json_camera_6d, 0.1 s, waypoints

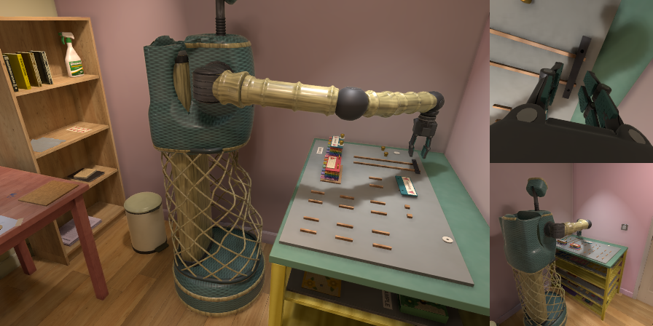R 780 -49 1364, -1 90 43, 94 16 -29, 40. Base. Camera 632, 0 -90 -43
{"arm": {"position": [0.780, -0.049, 1.364], "rotation": [0.333, -0.405, 0.852, 0.943, 0.155, -0.294], "gripper": 0.040}, "base": [0.000, 0.000, 0.000]}

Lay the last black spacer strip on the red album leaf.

{"arm": {"position": [0.785, -0.028, 1.374], "rotation": [0.333, -0.405, 0.852, 0.943, 0.143, -0.300], "gripper": 0.040}, "base": [0.000, 0.000, 0.000]}
